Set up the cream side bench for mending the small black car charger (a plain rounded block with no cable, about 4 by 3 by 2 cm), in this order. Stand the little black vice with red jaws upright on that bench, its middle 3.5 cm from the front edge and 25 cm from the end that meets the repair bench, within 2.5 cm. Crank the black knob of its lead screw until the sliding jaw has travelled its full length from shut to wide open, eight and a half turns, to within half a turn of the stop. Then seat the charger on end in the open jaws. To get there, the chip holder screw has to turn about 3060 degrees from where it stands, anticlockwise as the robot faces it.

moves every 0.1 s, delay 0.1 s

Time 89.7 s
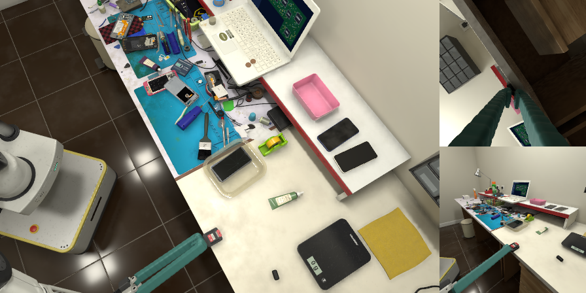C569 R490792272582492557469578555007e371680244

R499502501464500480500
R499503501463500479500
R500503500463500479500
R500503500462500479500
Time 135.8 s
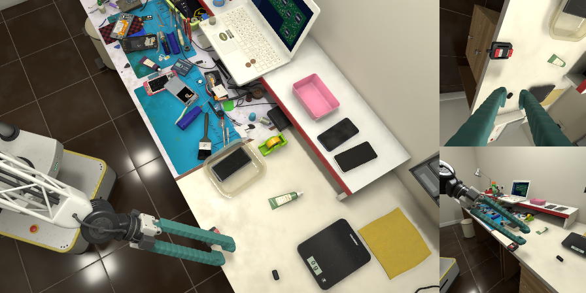C569 R512766262576562483556449565034e334625318

R506498500497502501500
R504502502498502502500
R504503502498502502500
R505502501497502502500
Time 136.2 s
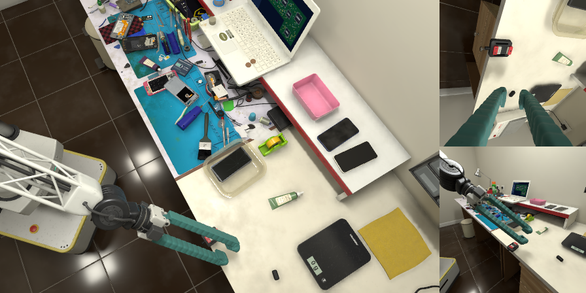C569 R514766262574563477560454565034e337626321

R507497498496502501500
R508495497496503500500
R507497498496503500500
R507498499497502500500
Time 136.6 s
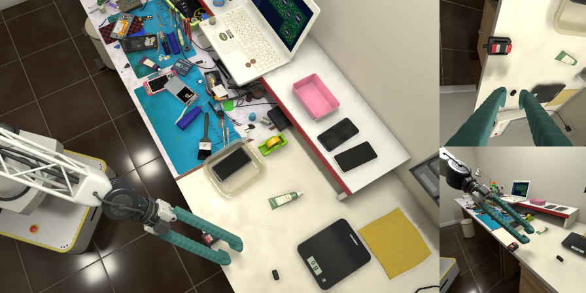C569 R517766262571564472563458565034e340627323

R507498500497502501500
R514500500493506504500
R524502500487511506500
R529505500484514507500
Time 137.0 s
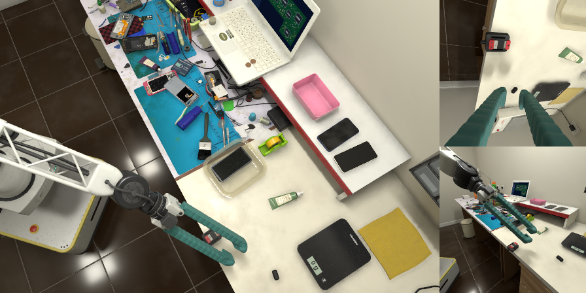C569 R521765261568564464568464564034e344628325

R529503499483515506500
R527504499484515505500
R525506500485515504500
R523507500485515503500
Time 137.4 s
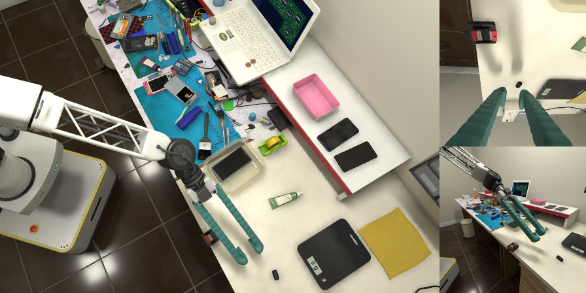C569 R533767261551560439582485555034e368640335

R522509499486514502500
R520510499487513501500
R519510500488512500500
R519511500490510499500
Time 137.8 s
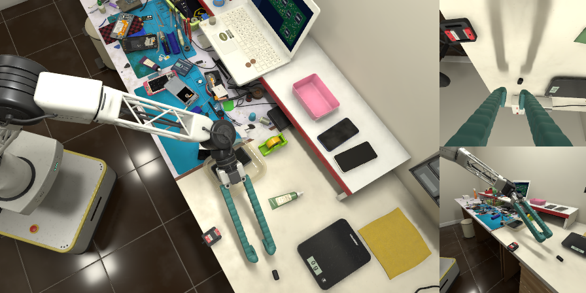C569 R542771261534550421592498538034e392659344

R518511500493506498500
R515509499496503498500
R511507499
hold
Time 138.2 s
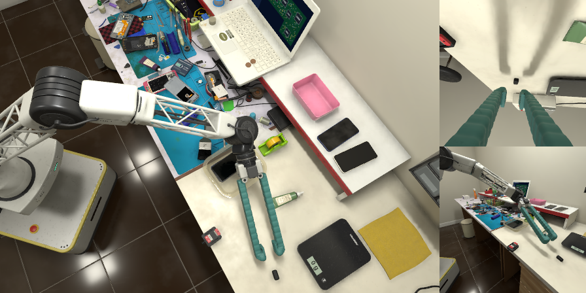C569 R550775261525543413596500528034e407674348

hold
hold
R501503496
R503507490
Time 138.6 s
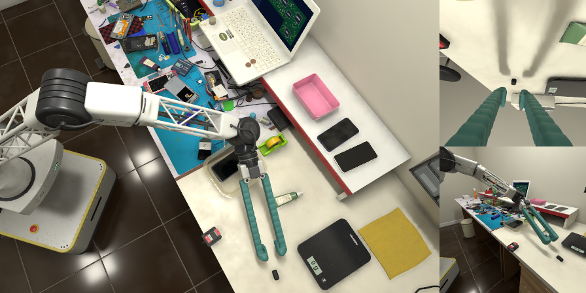C569 R551776261526542413596500528034e408675348

R505513484
R506516480
R507518477499500500500
R506517478
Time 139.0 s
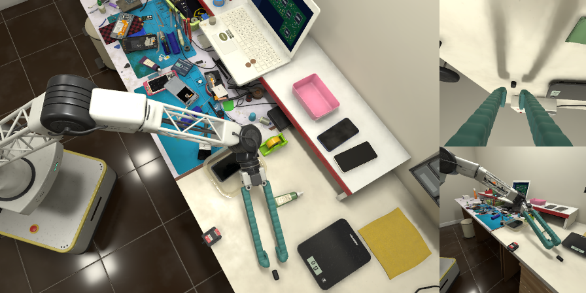C569 R553781255526542413596500528034e411679345

R505515482
R503509486
R503507490
R502505493
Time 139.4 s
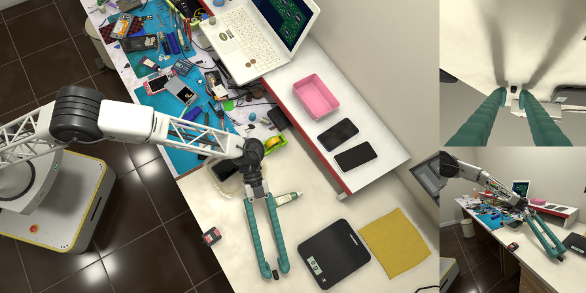C569 R555787247525542413596500528034e415684341

hold
R500500499
hold
hold
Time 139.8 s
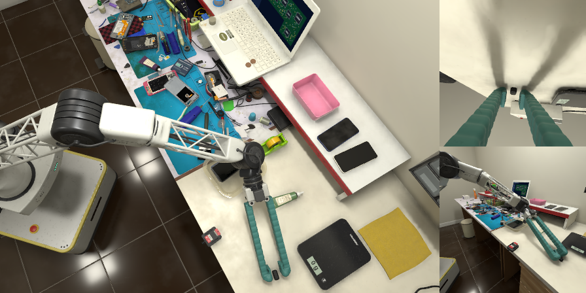C569 R556789245526541413596500528034e415684340

R500500500
R500501500
R500502500
R500503500
R500503500
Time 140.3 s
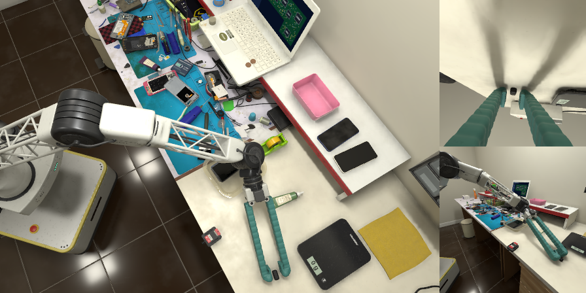C569 R556789245526542413596500528034e416685340

R500503500
R500500500
hold
hold
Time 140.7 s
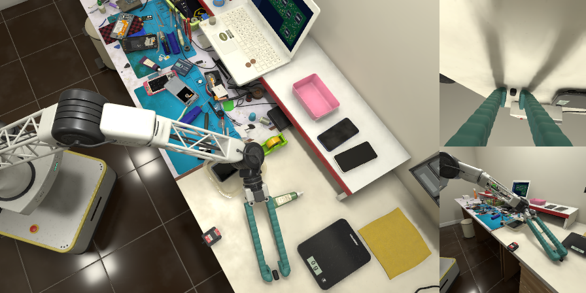C569 R556790245526541413596500528034e416685340

hold
hold
hold
R500500500500500500479
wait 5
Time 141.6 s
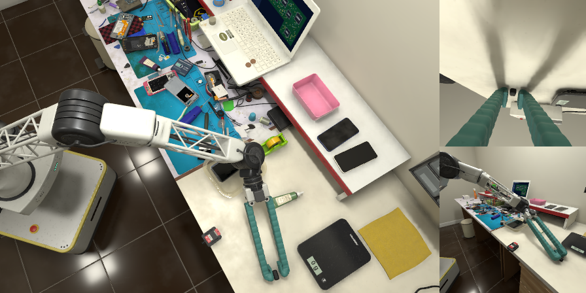C569 R556790245526542413596500528022e416685340

hold
hold
R499498500
R499494500
R499488501
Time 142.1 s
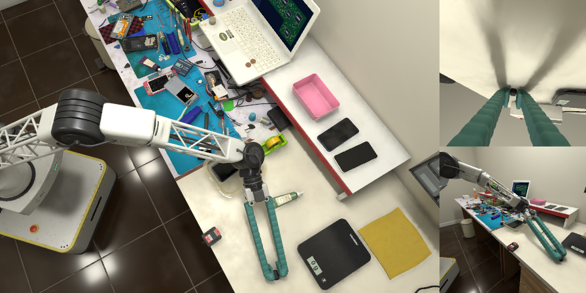C569 R556789245526541413596500528017e416685340

R499482504
R498480507
R498482508
R498487507
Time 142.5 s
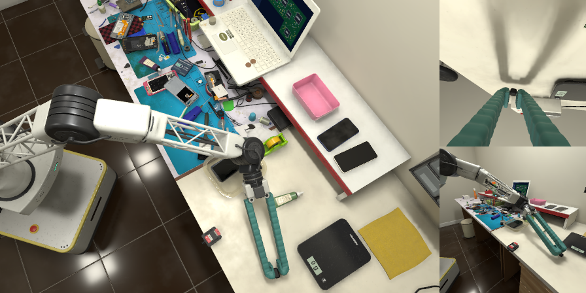C569 R555782247526542413596500528017e413681341

R499494504
hold
hold
hold
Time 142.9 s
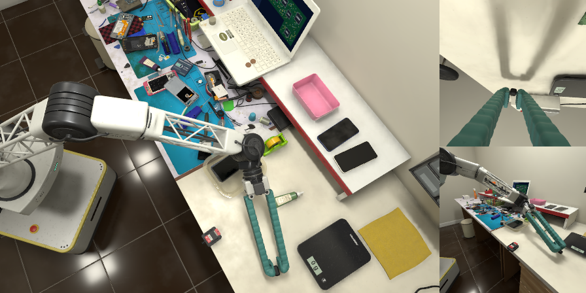C569 R555780249526542413596500528017e412680342

R497496501504501497500
R494492502508501494500
R489486505514502491500
R485484507519503488500
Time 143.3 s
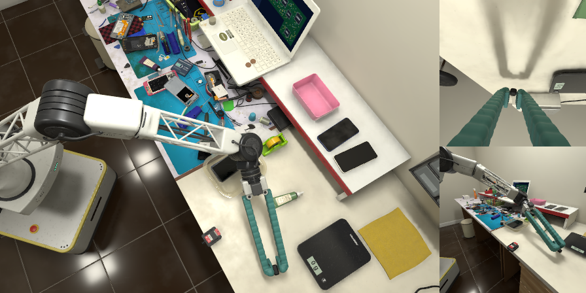C569 R553778249527546415596492527017e409676341

R481482509524504486500
R477484510528506486500
R474487511529508487500
R473491512530509488500
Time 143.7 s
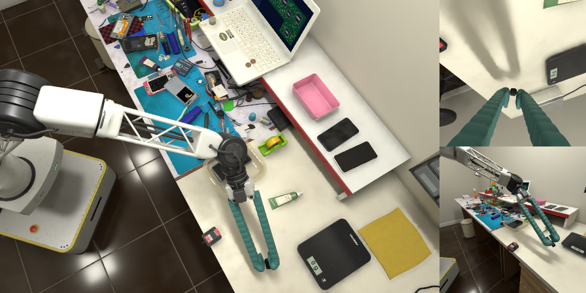C569 R544771253534565431593464512017e392658335

R472495513530510490500
R471496514530510491500
R471499514530511493500
R470500513531511495500
